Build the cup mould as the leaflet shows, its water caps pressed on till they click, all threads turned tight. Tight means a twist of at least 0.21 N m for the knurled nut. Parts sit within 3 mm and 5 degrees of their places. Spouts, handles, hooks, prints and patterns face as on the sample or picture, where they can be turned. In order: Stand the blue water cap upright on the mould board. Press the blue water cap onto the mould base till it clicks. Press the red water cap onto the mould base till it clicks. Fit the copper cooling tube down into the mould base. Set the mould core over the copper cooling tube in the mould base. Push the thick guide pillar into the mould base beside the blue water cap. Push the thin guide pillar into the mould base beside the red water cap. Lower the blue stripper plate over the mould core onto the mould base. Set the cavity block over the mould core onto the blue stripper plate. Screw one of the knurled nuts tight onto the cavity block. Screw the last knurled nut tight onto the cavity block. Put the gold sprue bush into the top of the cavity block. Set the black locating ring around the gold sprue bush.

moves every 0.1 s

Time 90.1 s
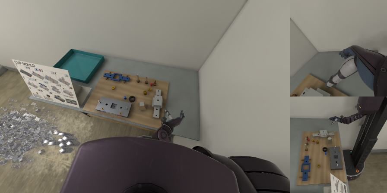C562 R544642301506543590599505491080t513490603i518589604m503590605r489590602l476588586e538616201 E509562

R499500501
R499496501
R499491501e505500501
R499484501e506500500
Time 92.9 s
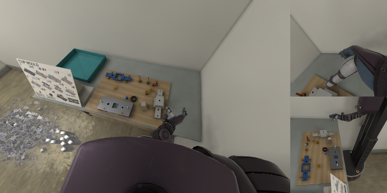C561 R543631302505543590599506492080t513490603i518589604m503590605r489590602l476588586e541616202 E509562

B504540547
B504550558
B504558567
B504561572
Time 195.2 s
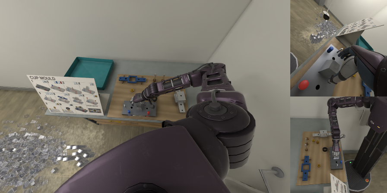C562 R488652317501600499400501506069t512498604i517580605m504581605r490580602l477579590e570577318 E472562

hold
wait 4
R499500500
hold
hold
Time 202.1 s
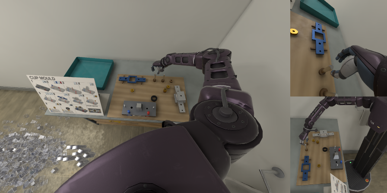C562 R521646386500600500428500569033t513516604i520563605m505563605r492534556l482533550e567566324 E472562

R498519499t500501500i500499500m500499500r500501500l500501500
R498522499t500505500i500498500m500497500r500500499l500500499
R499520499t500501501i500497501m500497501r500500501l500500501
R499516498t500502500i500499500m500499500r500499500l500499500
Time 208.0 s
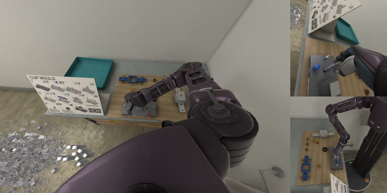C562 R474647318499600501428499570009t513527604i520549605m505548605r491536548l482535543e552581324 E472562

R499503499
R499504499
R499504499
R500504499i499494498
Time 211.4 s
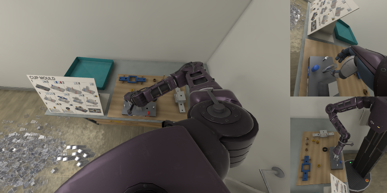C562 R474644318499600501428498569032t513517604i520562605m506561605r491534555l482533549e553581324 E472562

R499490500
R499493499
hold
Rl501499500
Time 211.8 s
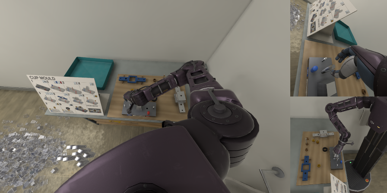C562 R474641318499600501428498569032t513517604i520562605m506561605r491534556l482533550e553579324 E472562

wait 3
Rt504501501i500503500m500501501
Rt524513498i501516500m500510502r500500504l500500501
Rt541531488i501535494m500529503r499508529l500500513
Rt541547473i502549481m499554490r495543545l493518534
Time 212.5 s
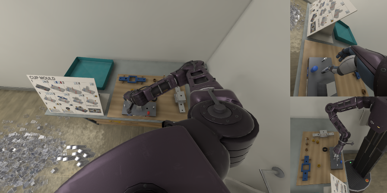C562 R474641318499600501428498569034t534527603i521577605m506572608r491533563l482532552e553579324 E472562

Rt519554463i501542478m498555481r494580527l485553532
Rt495546466i500523485m498536481r495581500l483568510
Ri500508493r498552481l489555490
Rt490512490i499498502m499502497r500514490l497522489
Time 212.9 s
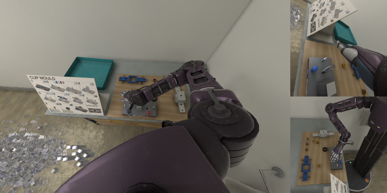C562 R474641318499600501428498569024t552584564i522617586m504625590r485616587l466595579e553579324 E472562

Rt497496503i495481514m499484510r500498502l500505496
Rt496482510i492454522m499444515r502460517l502484510
Rt488469512i494434517m501418489r504426500l509450508
Rt477462504i497440506m502430466r506423469l514436484
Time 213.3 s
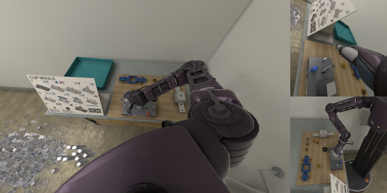C562 R474641318499600501428498569000t543572572i514578607m503573604r487581601l469582585e553579324 E472562

Rt476466498m502463461r505452458l512450466
Rt483478495m501491479l508479467
Rt490489496i500496499
Rt496497497i500498499m500500495r500500495l501500495
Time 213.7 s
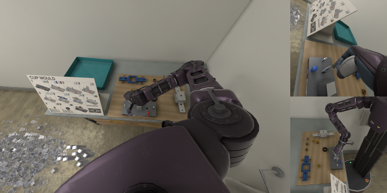C562 R474641318499600501428498569000t521539570i514542605m505537566r492533560l481532552e553579324 E472562

R500500499501500501500t499499499r500500496
R500500499502500503500t499499499i500499500
R501501499504500507500t498499499i500499500
R502501498506499511500i500500501e515505492
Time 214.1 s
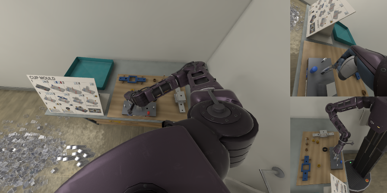C562 R474642318494600504428493569000t518537568i514540605m505537562r492533556l482532550e555580323 E472562

R503501498507499514500
R502501497507499514500
R502502498507500513500
R501502498506500510500
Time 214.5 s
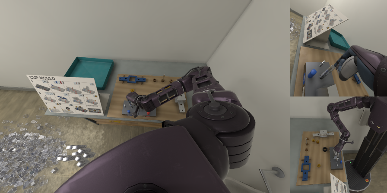C562 R475642318476596513431474567000t517537568i515539604m505537562r492533556l482532550e561584319 E472562

R501502499504500506500
hold
R499503500500500501500
R499506499
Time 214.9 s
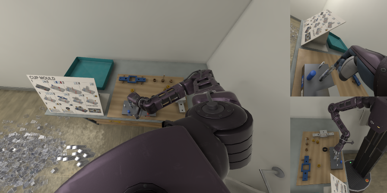C562 R475642318471594517432468566000t517537568i515539604m505537562r492533556l482532550e563585317 E472562

R499508499
R500507500
R501509501
R501510501i500501500
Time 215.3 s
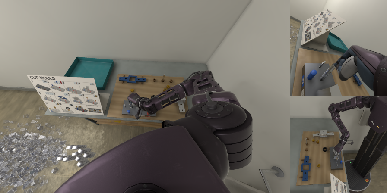C562 R475644318470594517432467566000t517537568i514541605m505537562r492533556l482532550e563586316 E472562

R500511500
R500512500i500499500
R500513499
R500514499i500498499
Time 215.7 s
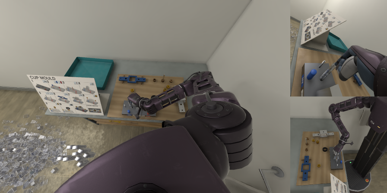C562 R475645319469594517433466566000t517537568i514545606m505537562r492533556l482532550e563587316 E472562

R500515499i500496499
R501515499
R501516500i501491498
hold
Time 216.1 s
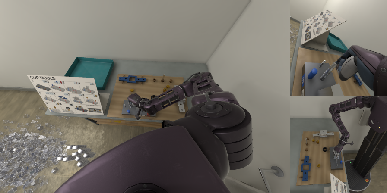C561 R474646319468593518433465565000t517537568i513550607m505537562r492533556l482532550e563587316 E472562

Ri502488497
R500515500i502487496
Ri502486496
Ri502485496
R500517499i503484495
R500518499i503484495
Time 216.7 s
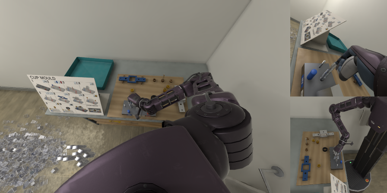C561 R474646319468593518433464565000t517537568i513547606m505537562r492533556l482532550e563587316 E472562

R501520498i503484495
R502522498i503484494
Ri502483493
Ri500481492
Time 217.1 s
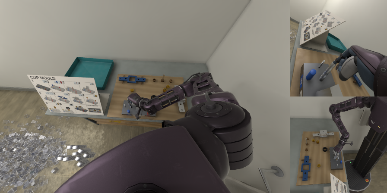C561 R474646320468593519434463565000t517537568i520546606m505537562r492533556l482532550e563588316 E472562

R500522498
Ri499477490
Ri504476490
Ri506475489
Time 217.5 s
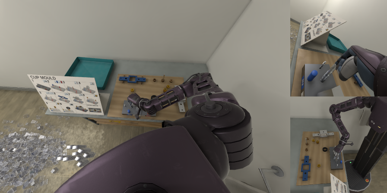C561 R474646320467593519433463565000t517537568i513548607m505537562r492533556l482532550e563588316 E472562

Ri506475489
Ri506474488
Ri507473488
R503518499i507473487e496501501
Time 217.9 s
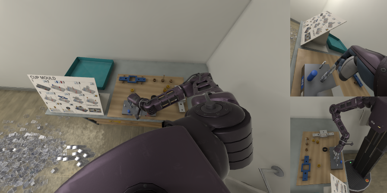C561 R474646320467593519433463565000t517537568i514544606m505537562r492533556l482532550e563588316 E472562

R504513499
R502502500i506482488
R502496499i506485490
R500491500i504491494
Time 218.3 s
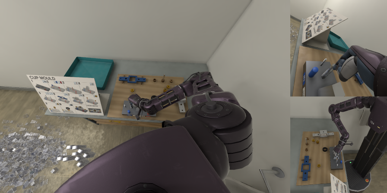C562 R475647318470594516432467566000t517536568i517525597m505537562r492533556l482532550e563587315 E472562

R498488501i499506504
R497490503i498508505
R497492504i499507504
R498495505i499505502
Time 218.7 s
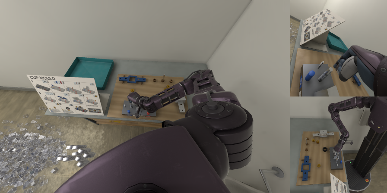C562 R475643319471594516432468566000t517536568i516534602m505537562r492533556l482532550e564585317 E472562

Ri499503501
hold
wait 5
R499501499
hold
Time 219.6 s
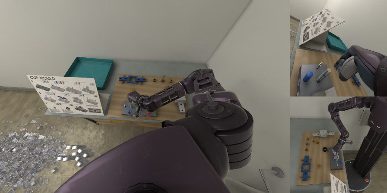C562 R475643320471594516432468566000t517536568i515537603m505537562r492533556l482532550e564584317 E472562

hold
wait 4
R500502496
R501504493
R502505491
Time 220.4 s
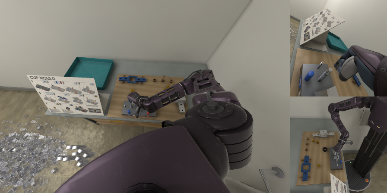C562 R475643319471594516432468566000t517536568i515537603m505537562r492533556l482532550e564585316 E472562

R502504491
R501503494
R500503497
R499505499
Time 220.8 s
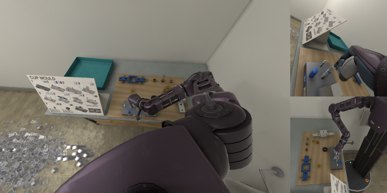C562 R476645317471594516432468566000t517536568i515537603m505537562r492533556l482532550e564587315 E472562

R499507500
R499506501
R498503502
R498500502e498497504
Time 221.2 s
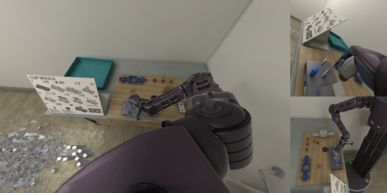C562 R475647317471594516432468566000t517536568i515537603m505537562r492533556l482532550e564587315 E472562

R498500502
R498502501
R499505500
R499506499
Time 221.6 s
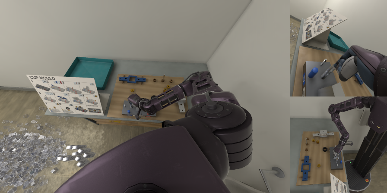C562 R475647318470594516432467566000t517536568i515536603m505537562r492533556l482532550e563587316 E472562

R500507499i500502501
R500509499i499503501
R500511500i499503501
R500513500i499503501
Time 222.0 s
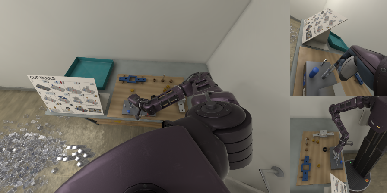C562 R475648319470594517433466566000t517537568i515540604m505537562r492533556l482532550e562587316 E472562

R500514500i499504501
R499514500
R499514501
R499513501
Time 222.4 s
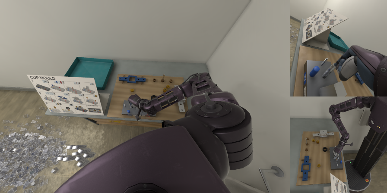C561 R475649319469594517433466566000t517537568i514541605m505537562r492533556l482532550e562588316 E472562

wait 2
Ri499504501
hold
R499511500
R499512501
R499514501
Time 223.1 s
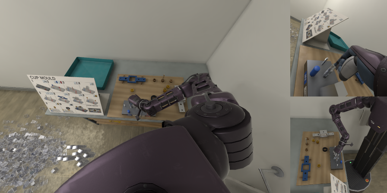C561 R475650319469594517433466566000t517537568i514541605m505537562r492533556l482532550e562589316 E472562

R499516501
R499517501
hold
hold
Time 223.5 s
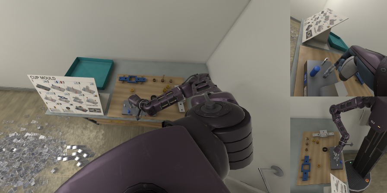C561 R474650319469593518433465565000t517537568i514541605m505537562r492533556l482532550e562589316 E472562

R499513501
R499509501
R499504501
R499500501
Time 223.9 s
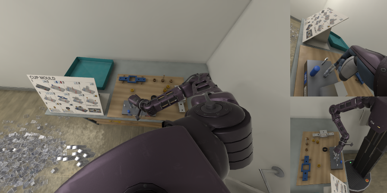C562 R475649319470594517432467566000t517537568i514541605m505537562r492533556l482532550e562588315 E472562

R499496502
R498493503i500503500
R498493502i500501500
Ri500499500
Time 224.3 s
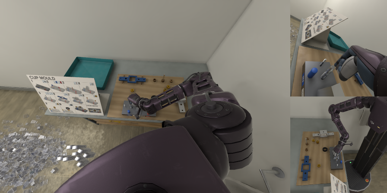C562 R475647319471594516432468566000t517537568i515540604m505537562r492533556l482532550e563587315 E472562

hold
Ri500501500
hold
Rt500500501i500503501m500500501
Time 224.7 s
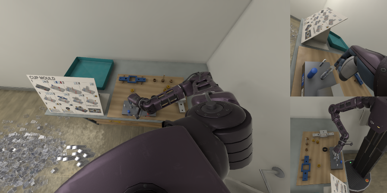C562 R475647319471594516432468566000t517537568i515540604m505537562r492533556l482532550e563587316 E472562

Rt500498515i499515504m500500510
Rt498484532i501532504m499508528
Rt496465535i502540500m499532540
Rt496456522i504535497m500552533
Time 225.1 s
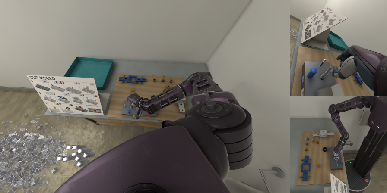C562 R475647319471594516432468566033t515517603i515573608m504552597r492533556l482532550e563587316 E472562

Rt497467507i505522496m501545516
Rt499481498m502527502l501500500
hold
hold
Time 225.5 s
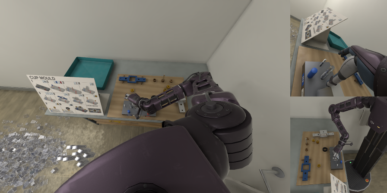C562 R475647319471594516432468566080t513491604i520589604m505588605r492533556l482532550e563587316 E472562

hold
R500500499m500501500
hold
hold
R499500499
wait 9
R503495503501500500500t500505501i500497501m500496500
R507490507503500501500t500517501i500488501m500487500e509489502
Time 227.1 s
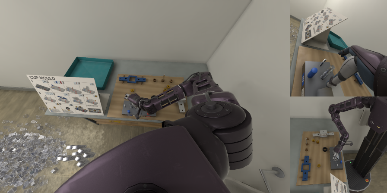C562 R475647319471594516432468566080t513490603i520589604m505590605r492533556l482533550e564587315 E472562

R516487516505500503500e518484500
R524489524507500503500t500514500i500489500m500488500
R533491531510500503500t500514500i500490499m500488500
R538492536512501502500t500509500i500489500m500488500
